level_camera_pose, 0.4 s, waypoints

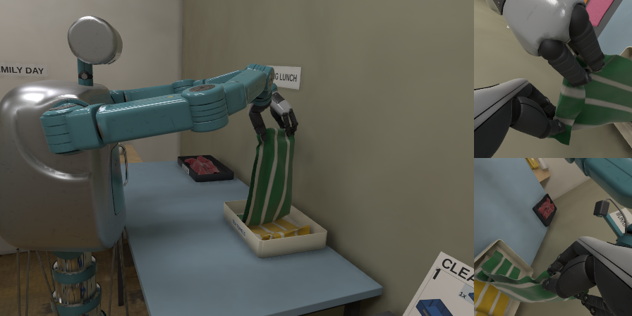R 93 214 1161, 32 94 7, -20 0 98, 0, tips 13 38 124, 19 51 125, 1 51 127. L 183 204 1222, 38 89 24, -53 0 85, 0, tips 15 -36 126, 20 -52 126, 4 -50 125. Base. Camera 551, 1 24 97, 100 -5 0
R523554540532594507480500598000t500500500i500500500m500500500 L546551556538589524447500585000t500500500i500500500m500500500 B500500500

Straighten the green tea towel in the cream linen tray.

R524554540532594507480500598000t505527488i500485493m503488493 Lt503468486i499521490m501510495
